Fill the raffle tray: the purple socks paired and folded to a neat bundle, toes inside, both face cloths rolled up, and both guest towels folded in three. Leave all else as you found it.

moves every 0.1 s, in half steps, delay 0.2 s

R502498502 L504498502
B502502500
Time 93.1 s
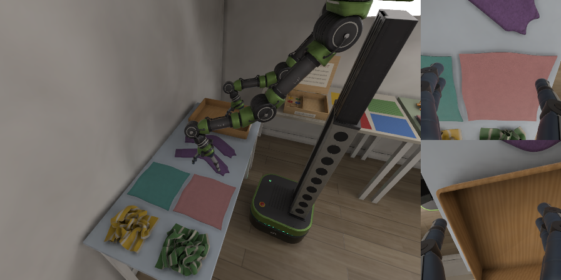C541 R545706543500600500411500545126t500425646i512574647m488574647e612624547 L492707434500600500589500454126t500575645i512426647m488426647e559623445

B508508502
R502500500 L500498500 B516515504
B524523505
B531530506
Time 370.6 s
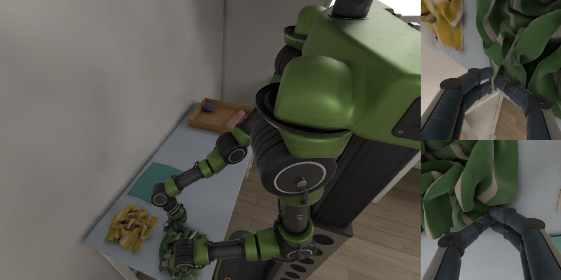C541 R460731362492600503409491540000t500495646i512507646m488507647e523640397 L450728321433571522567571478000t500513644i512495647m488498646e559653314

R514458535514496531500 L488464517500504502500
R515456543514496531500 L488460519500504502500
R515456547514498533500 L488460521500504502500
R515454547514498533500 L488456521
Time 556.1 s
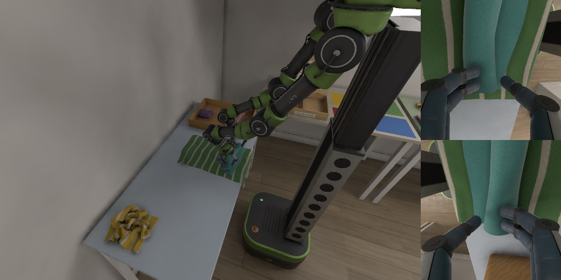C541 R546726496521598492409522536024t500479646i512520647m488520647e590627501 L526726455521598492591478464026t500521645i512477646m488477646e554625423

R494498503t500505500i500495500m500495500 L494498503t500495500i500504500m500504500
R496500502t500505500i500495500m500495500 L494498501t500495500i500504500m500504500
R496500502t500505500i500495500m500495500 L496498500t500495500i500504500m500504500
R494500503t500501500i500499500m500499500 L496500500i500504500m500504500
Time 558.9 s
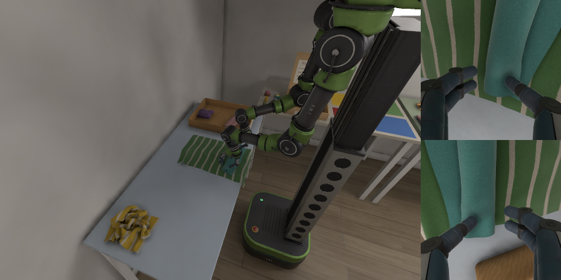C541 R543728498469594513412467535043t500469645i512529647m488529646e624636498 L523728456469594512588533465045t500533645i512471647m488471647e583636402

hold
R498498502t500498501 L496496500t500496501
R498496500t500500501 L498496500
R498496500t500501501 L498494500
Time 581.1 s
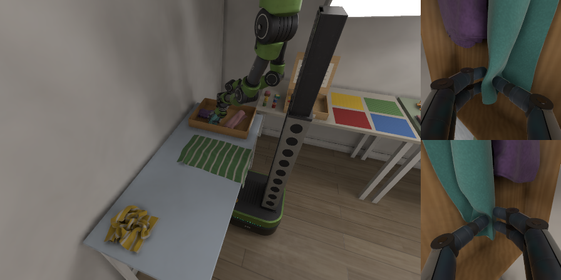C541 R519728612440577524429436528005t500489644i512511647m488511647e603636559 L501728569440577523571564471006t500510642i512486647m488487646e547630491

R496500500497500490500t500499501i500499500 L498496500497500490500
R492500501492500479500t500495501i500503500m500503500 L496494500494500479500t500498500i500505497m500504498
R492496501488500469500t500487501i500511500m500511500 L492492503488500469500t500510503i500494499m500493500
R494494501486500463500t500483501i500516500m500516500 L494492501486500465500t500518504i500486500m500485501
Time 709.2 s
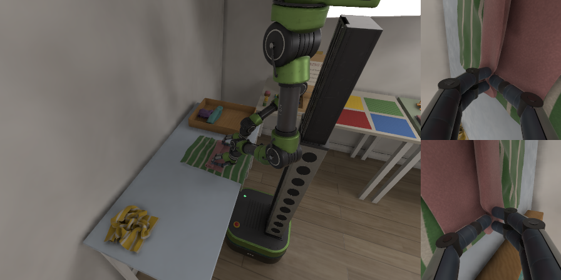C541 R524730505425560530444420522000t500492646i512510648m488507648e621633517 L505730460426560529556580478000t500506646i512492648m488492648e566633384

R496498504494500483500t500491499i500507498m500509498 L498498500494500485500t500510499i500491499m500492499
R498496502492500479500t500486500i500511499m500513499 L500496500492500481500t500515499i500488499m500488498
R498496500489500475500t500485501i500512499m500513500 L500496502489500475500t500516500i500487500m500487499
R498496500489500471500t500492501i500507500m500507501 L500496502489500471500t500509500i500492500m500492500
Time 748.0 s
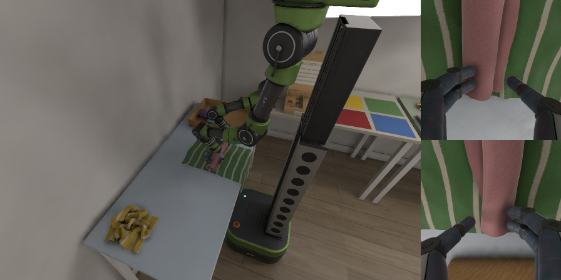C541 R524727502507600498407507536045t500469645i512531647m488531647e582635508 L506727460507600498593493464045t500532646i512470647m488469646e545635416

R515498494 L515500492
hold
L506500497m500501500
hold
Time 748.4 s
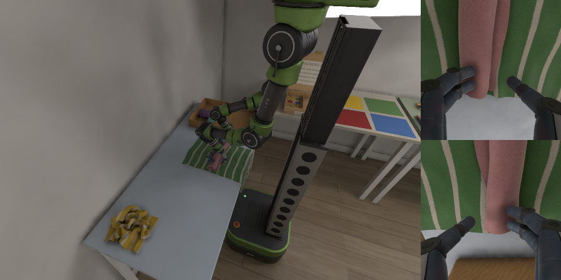C541 R527727501505600498407505536045t500469645i512531647m488531647e587636508 L509727459505600498593495464045t500532646i512470647m488469646e548636413

hold
hold
hold
R498494500500502500500t500504500i500495500m500495500 L498494502t500495500i500505500m500505500
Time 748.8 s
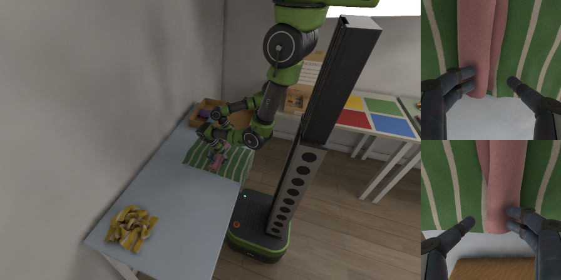C541 R527727501505600498407505536045t500469645i512531647m488531647e587636508 L509727459505600498593495464045t500532646i512470647m488470646e548636413

R492488503 L493488505502500500500
R481488508500504502500t500504500i500495500m500495500 L479488508t500499500i500501500m500501500
R471492511500504500500t500503500 L469492512502498498500t500495499i500504499m500504499
R465502514497502494500 L465502514497500492500t500499500i500501500m500500501
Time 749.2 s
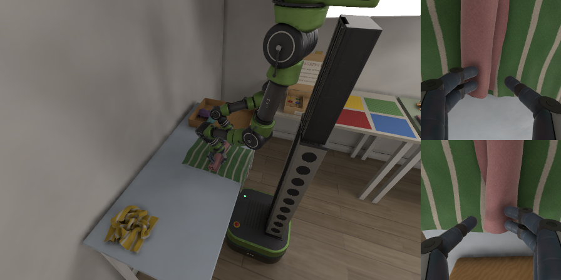C541 R526726502505600498407505538037t500472645i512526647m488526646e586636508 L508726459505600499593495464037t500528646i512474647m488474646e547636413

R465512514497500488500t500504499i500496499m500496499 L465512514494500487500t500494498i500504499m500504499
R471518511494498485500t500500501i500499500m500500501 L469518512492502485500t500490497i500508498m500507498
R479520508494498485500i500501500m500501500 L477522509494502487500t500501500i500500501m500501500
R488520503497498488500t500498501 L488520503495502491500t500504502i500497501m500498501
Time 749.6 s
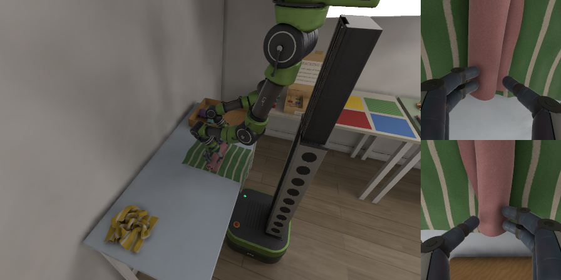C541 R520727504510599496408511538031t500476645i512523646m488524646e575634509 L502727462511599496592488464027t500522644i512478646m488477646e538633421

R498518500497498492500 L498518500497500494500t500506502i500496501
R502512500 L502512500500500496500
R504506500500500498500 L502504500500500498500
L502500500
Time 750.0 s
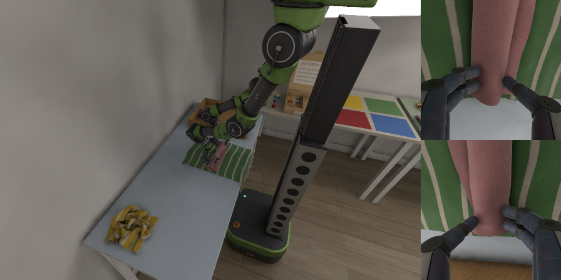C541 R518730505516599494409517537034t500474646i512525646m488525646e566631510 L500731462516599494592483464033t500526645i512475647m488476646e531631426

hold
Lm500499500
hold
R502498498498500498500t500505499i500496500m500496500 L502500500500500498500t500495500i500505500m500504500
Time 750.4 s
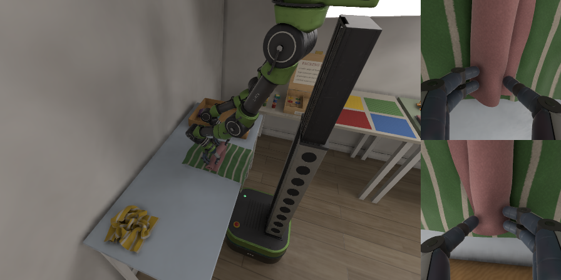C541 R519731505516598494409517537034t500474646i512525646m488525646e566631510 L500731462516598494591482464033t500526645i512475646m488476646e530630427

R504498498497500494500 L506498497497500494500
R506498497497498492500t500505500i500496500m500496500 L508498497495500493500t500495500i500505500m500504500
R508498497t500504500i500496500m500496500 L507496495t500495500i500505500m500504500
R507498495t500504500i500496500m500496500 L509496495498500498500t500495500i500505500m500504500
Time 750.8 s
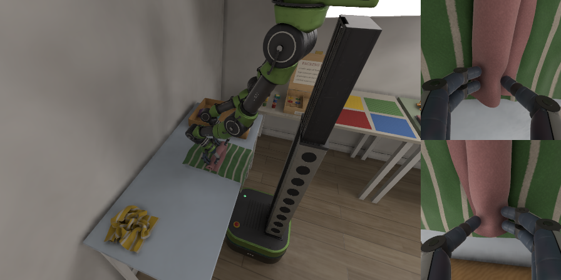C541 R519731504519598493409520536026t500478645i512522646m488522646e564630510 L501731462519598493591480464025t500522645i512479647m488479646e529630428

R509496495500500502500t500504500i500496500m500495500 L509496495500500502500t500495500i500505500m500505500
R511496495500500504500t500504500i500495500m500495500 L511496495502500504500t500495500i500505500m500505500
R512496497503500508500t500504500i500495500m500495500 L512496497503500508500t500495500i500506500m500505500
R510496497503500510500t500505500i500495500m500495500 L512496497503500510500t500494500i500506500m500506500
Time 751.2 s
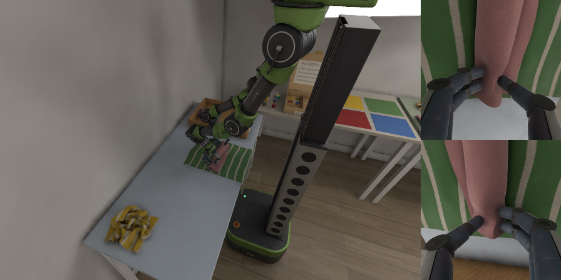C541 R520730504519598493409521536019t500482645i512518647m488518647e565631510 L502730462519598492591480464017t500517646i512483647m488482647e531630427

R510496497505500511500t500505500i500495500m500495500 L510498497505500511500t500494499i500507499m500506499
R510496497506500513500t500505500i500495500m500494500 L510498497506500513500t500493499i500508499m500507499
R510496497506500515500t500506500i500494500m500494500 L508496497506500515500t500498499i500508499m500507499
R508496497506500517500t500506499i500494499m500493499 L507496495506500517500i500509498m500507499
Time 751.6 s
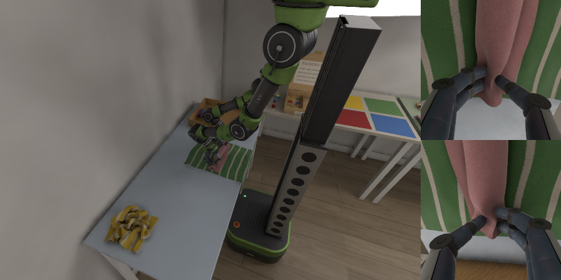C541 R521730503513599495408514536011t500486646i512514647m488514647e573633509 L503730461513599495592486463010t500514646i512487648m488485647e536633422

R508498497506500517500t500502499i500493499m500492499 L507496495506500517500i500504498m500508499
R506498497506500513500i500492499m500492499 L506498497506500513500m500508499
Rm500497499 Lm500508498
Ri500492499 Lt500498499m500509498
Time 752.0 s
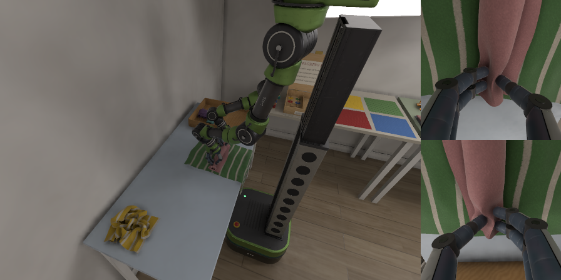C541 R522729503503600499407504537008t500485647i512510648m488510648e581635508 L504729461503600498593496463009t500515646i512488648m488489648e543635417

Ri500491498 Lm500509498
Rt500506498i500495498m500495498 Lt500496499i500505498m500505498
Rt500510496i500493496m500492497 Lt500492497i500507497m500507496
Rt500513495i500490495m500489496 Lt500488495i500510496m500509495
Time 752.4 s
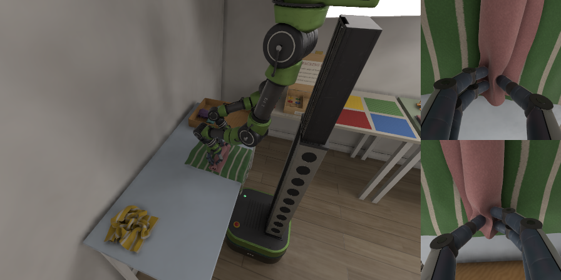C541 R522729503502600499407502537008t500484647i512508649m488511648e582635508 L504730461502600499593498463009t500517646i512488648m488492649e544635416

Rt500514495i500489495m500489496 Lt500487495i500510496m500511495
R502496500500500504500t500513495 L502496500502500504500i500510496
R504490500503502510500 L502488498505500509500t500489496
R506482499506502517500 L504480498508500517500
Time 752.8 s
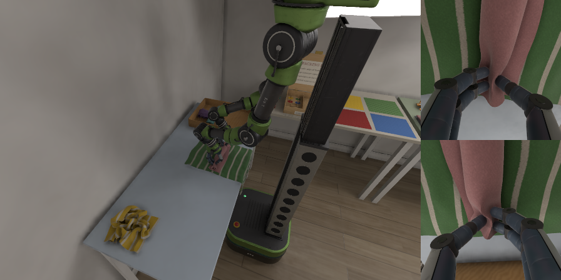C541 R522729503502600499407502537005t500486646i512508648m488509647e582635508 L504729461502600499593498463006t500514645i512489647m488492648e544635416

R508474499509500525500 L508472497511500525500
R510464497512500531500 L508464497512500531500
R510454497514500535500 L510454497514500535500
R506456497512500531500 L506456497512500531500
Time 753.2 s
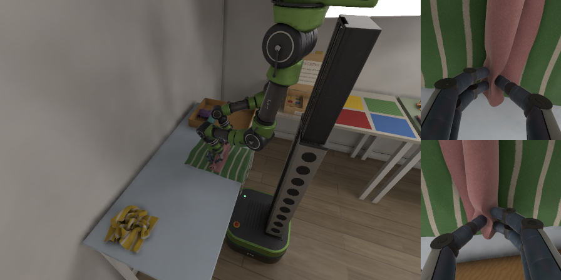C541 R523725503489599504408489537005t500486646i512508648m488509647e593636508 L504725461489599505592512463006t500514645i512489647m488491648e552636409

R504470500 L504470498
hold
hold
hold
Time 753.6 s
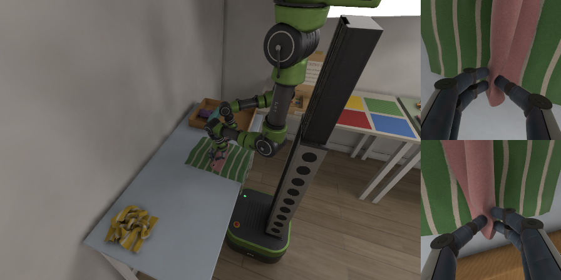C541 R523720503476597509410475536005t500486646i512508648m488509648e603636508 L505719461476597510590526464005t500513645i512489647m488491648e559636402

hold
hold
hold
R500484500503500506500 L504484498503500506500
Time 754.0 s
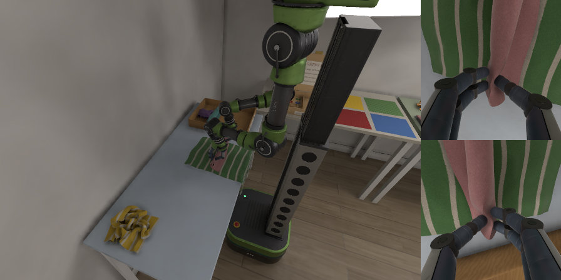C541 R523720503476597509410475536005t500486646i512508648m488509648e603636508 L504720461476597510590526464005t500513645i512489647m488491648e559636402

R498468500506500513500 L502468500505500511500
R494446503508500521500 L500448500508500521500
R494430503511500527500 L500432502511500527500
R493418507511500529500 L500420504511500529500
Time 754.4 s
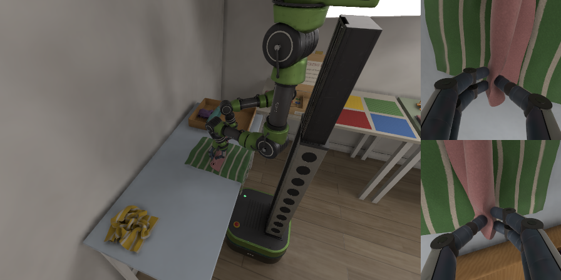C541 R522715503470595511412468535005t500486646i512508648m488509648e607636508 L504715461471595512588532465005t500513645i512489647m488491648e562636399

R493414513511500529500 L499414508511500529500
R495412523511500529500 L496412521511500529500
R498416532511500527500 L498416532511500527500
R501436542511500523500 L501436542509500523500
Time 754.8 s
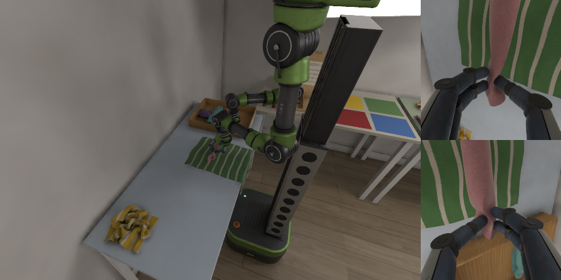C541 R520701506455588517419452533005t500487646i512508648m488509648e616634510 L504701462455588518581548468005t500512644i512489647m488491648e567635391

R503458548508500517500 L503458548508500519500
R508478553505502511500 L506478552
R511490557 L509488557503500508500
R513494563502500504500 L513492563
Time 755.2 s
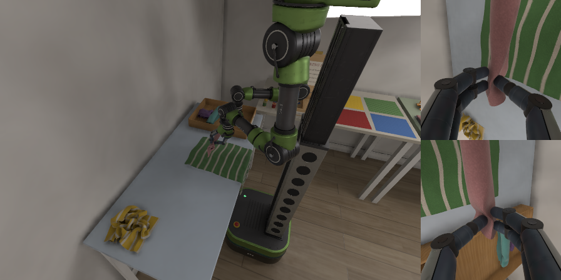C541 R521692513446581521425442530004t500487646i512508648m488509648e624633508 L504692470445581522575559470005t500512644i512489648m488491648e566635390

R516496569502500504500 L516496567
R521496574 L519496574502500502500
R523498580 L523496580
R526498586502502502500 L526496586
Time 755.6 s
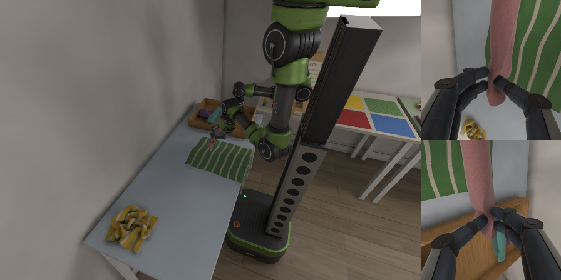C541 R523691525444580522426440530004t500487646i512508648m488509648e626632503 L506691482444580522574560471005t500512644i512489648m488491648e560636396

R529498591 L528498589
R533498597502500502500 L533498595500500502500
R535498599502500502500 L535498599
R532498587 L532498587
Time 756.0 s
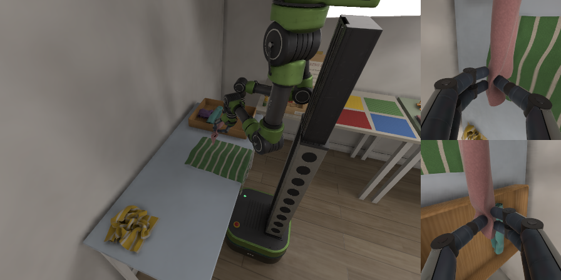C541 R528691540443579522426439530004t500487646i512508648m488509648e623632495 L510691497443579522574561471005t500512644i512489648m488491648e555636408

R528498569502502502500 L526498569
R519498542 L517498542
hold
hold
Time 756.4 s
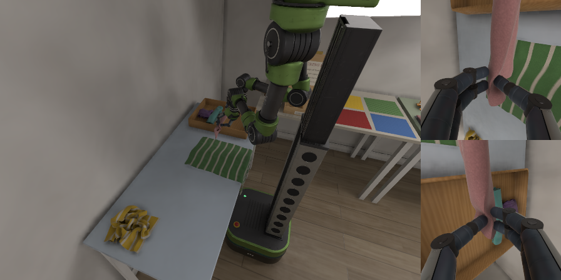C541 R532691553443579522427438530004t500487646i512508648m488509648e617632490 L515691510443579522573562471005t500512644i512489648m488491648e553635419

hold
hold
L502498498502500502500
hold
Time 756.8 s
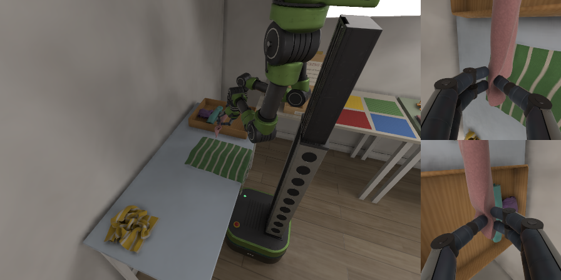C541 R533691554443579523427438529004t500487646i512508648m488509648e617633490 L515691511443579522573561471005t500512644i512489648m488491648e553635419

R500500498
hold
hold
hold
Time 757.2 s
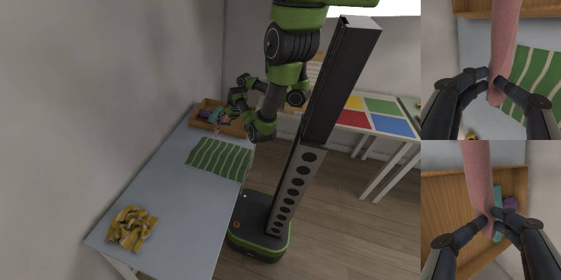C541 R532691554443579523427438529004t500487646i512508648m488509648e617633490 L515691511442578523573562471005t500512644i512489648m488491648e553635419

hold
B501495500
B503485500
B505472500
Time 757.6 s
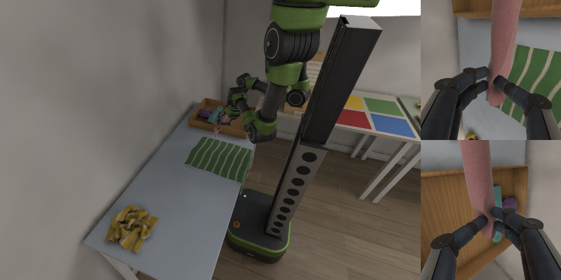C541 R532691554443579523427438529004t500487646i512508648m488509648e617633491 L516691511442578523573562472005t500512644i512489648m488491648e553635420

B507461500
L503502512498500500500 B509453500
L503500510 B510448500
B510445500
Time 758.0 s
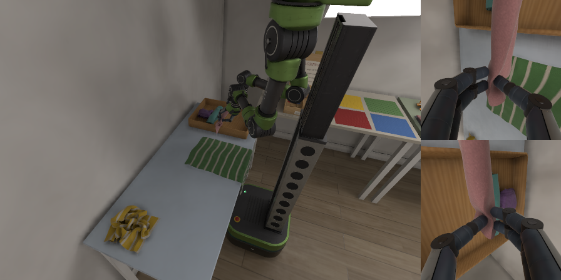C541 R536691570443579523427438529004t500487646i512508648m488509648e620633507 L519691527442578523573562472005t500512644i512489648m488491648e556635436

B510447500
B510452500
B508460499
B506469500
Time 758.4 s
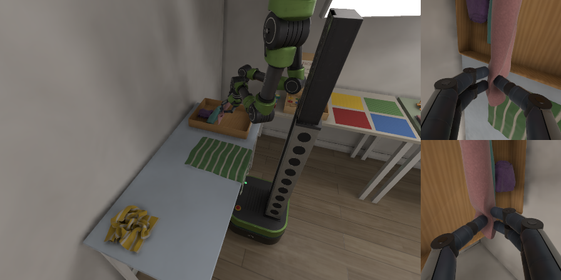C541 R540691594443579523427438530004t500487646i512508648m488509648e625633530 L523691552442579523573562471005t500512644i512489648m488491648e561635459

B504481500
hold
hold
B500500500
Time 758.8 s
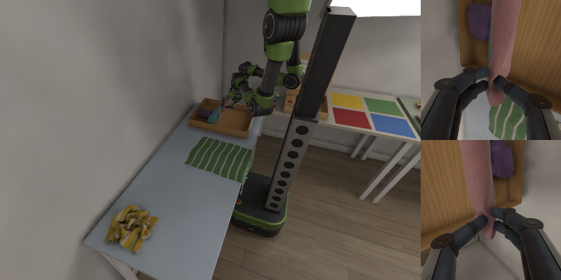C541 R542691604443579523427438530004t500487646i512508648m488509648e627632539 L525691561442579523573562471005t500512644i512489648m488491648e562635467

hold
hold
hold
hold
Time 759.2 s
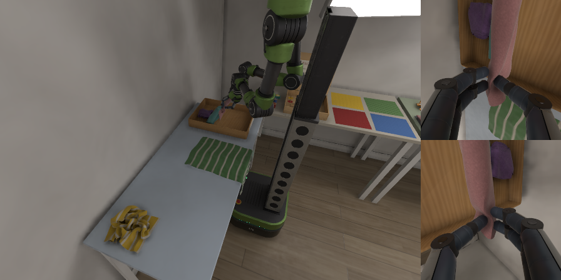C541 R542691602443579523427438529004t500487646i512508648m488509648e626633539 L525691559443579523573562471005t500512644i512489648m488491648e562635468

R506504497500500496500 L504504498498500496500
R507510491497500490500 L507510491497500490500
R511518489494500485500 L511520487494500485500
R513526488492500479500 L513528486494500479500
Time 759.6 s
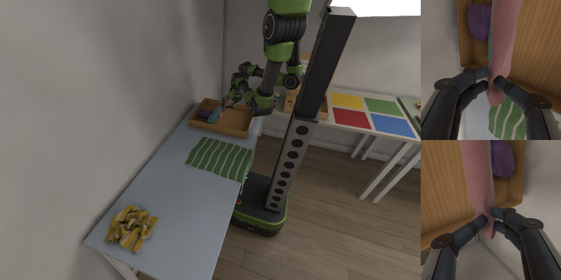C541 R542692603444580523426440530004t500487646i512508648m488509648e626633540 L525691560444580522574560471005t500512644i512489648m488491648e562635469

R513530490491500477500 L513534490491500477500
R509534493491500475500 L511536493491500475500
R507534495491500475500 L507536495491500475500
R504534496491500475500 L504536496491500473500
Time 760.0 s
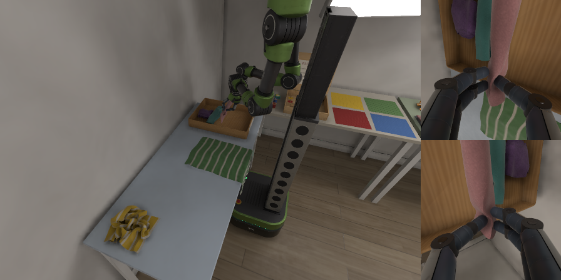C541 R544697601455588518419452533005t500487646i512508648m488509648e623634544 L527697558455587518581548468005t500513645i512489647m488491648e561635471

R502536496489500473500 L502538496489500473500
R500536498489500473500 L500538498491500473500
R496538500491500475500 L496538498491500475500
R496538500492498479500 L494538501491500475500
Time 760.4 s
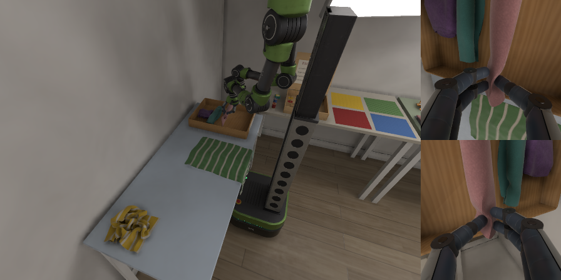C541 R545704601469594513413467535005t500486646i512507648m488509648e616636549 L528704558469594512588533466005t500513645i512490647m488491648e558634476

R494538501494498483500 L494536501492500479500
R492534503494500487500 L490534501494500483500
R484532504497500488500 L484530504
R479530506497500492500 L479530506
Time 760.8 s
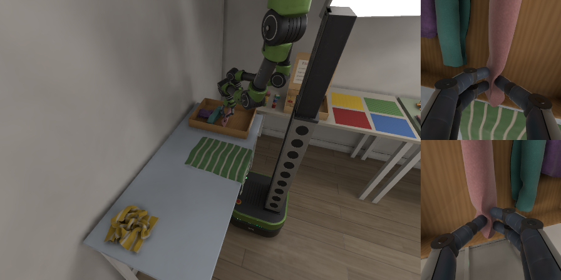C541 R544711601480598508409478536004t500486646i512507647m488509647e609636555 L527711559482598508591520464005t500513645i512490647m488492648e553631483

R475528507497500494500 L477528507
R473526509 L475528509
R473526509500500500500 L475528509
R475526509500500504500 L473526509500500504500
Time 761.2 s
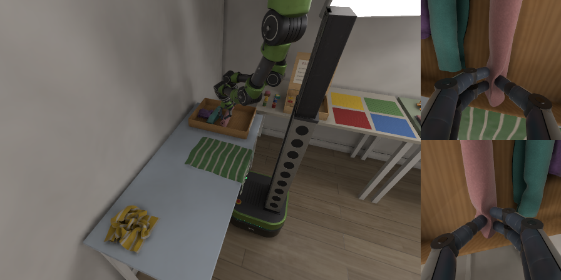C541 R540716603484598507408483536004t500486646i512507647m488508647e602636559 L523716560484598507592518464005t500513645i512490647m488492648e550629488

R475526509503500510500 L475526507503500510500
R477526507506500515500 L475526507506500515500
R477526507511500523500 L477526507508500521500
R479524506511500527500 L479524506511500527500
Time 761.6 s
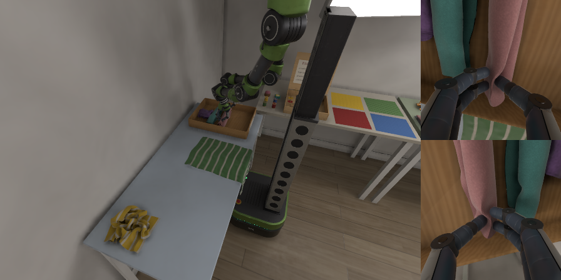C541 R535721605480598508409478536004t500486646i512507647m488508647e599636561 L518721562480598508591522464005t500513645i512490647m488492648e547626492

R483522506514500533500 L482522504514500533500
R486518504514500537500 L486518504514500537500
R494514501516500538500 L494516501514500539500
R500510498517500540500 L500512500517500540500
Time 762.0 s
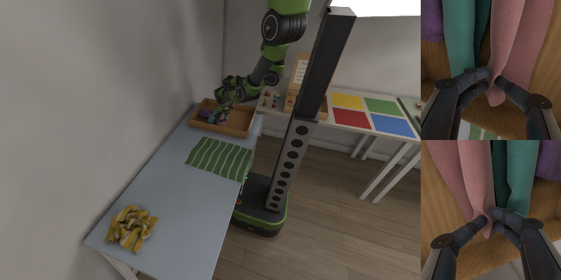C541 R531725607463592515415460534004t500487646i512507648m488509648e604636558 L514725563463592515585540466005t500513645i512490647m488491648e550628490

R506510495517500540500 L506510495517500540500
R507508495514500539500 L507508495516500538500
R509506495512500533500 L509506493514500533500
R510504497511500527500 L509504495511502527500
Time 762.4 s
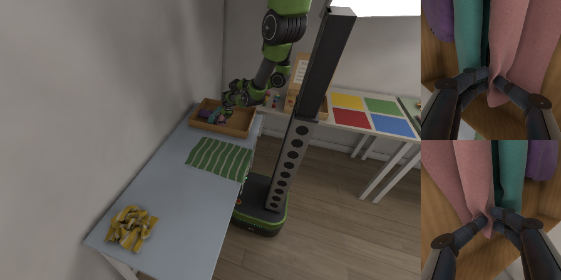C541 R531727606443579523426439529004t500487646i512508648m488509648e612636552 L514727564443579522574561471005t500512644i512489648m488490648e556631484

L507504495
hold
hold
hold
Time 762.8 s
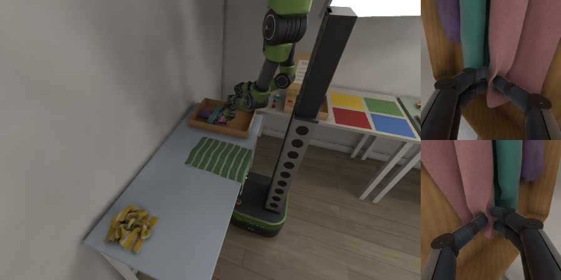C541 R532727606435571526434430526004t500487645i512508648m488509648e616636548 L515727563435571526566570474004t500511644i512489648m488490649e558632481

R504502498502500504500 L504502496502500504500
R510504497503500508500 L507504493503498508500
R515506494503500512500 L513506490503498512500
R519506494506502515500 L517508490504500514500
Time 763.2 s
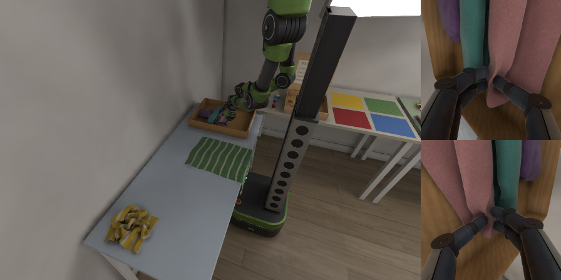C541 R532728606433570526435428525004t500488645i512508648m488509648e617635548 L515728563433569527565572475004t500511644i512489648m488490649e559633480

R521508492506502515500 L521508490506500515500
R523508491506500513500 L521508490506500513500
R525508491505500511500 L521508490505500511500
R523508491505500509500 L521508490505500509500
